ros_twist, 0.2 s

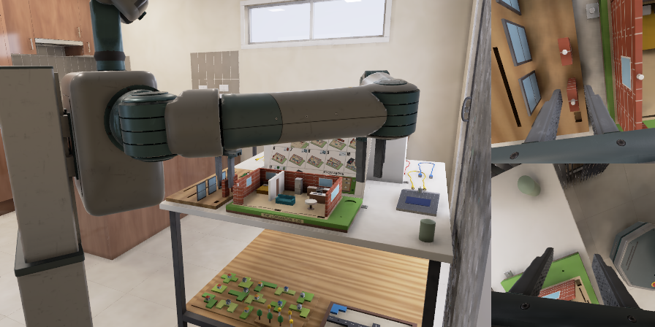R 704 -169 178, 0 0 -100, -100 -7 0, 66. L 497 352 51, 0 0 -100, 55 -83 0, 38. Base. Camera -97 -874 478, 47 85 -25, 87 -49 -2

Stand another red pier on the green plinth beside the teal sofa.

right_twist: {linear: {x: 0.000, y: 0.000, z: 0.000}, angular: {x: 0.00, y: 0.00, z: 0.00}}
right_gripper: {position: 0.066}
left_twist: {linear: {x: 0.003, y: -0.001, z: 0.003}, angular: {x: 0.00, y: 0.00, z: 0.00}}
left_gripper: {position: 0.002}
cmd_vel: {linear: {x: 0.000, y: 0.000}, angular: {z: 0.00}}
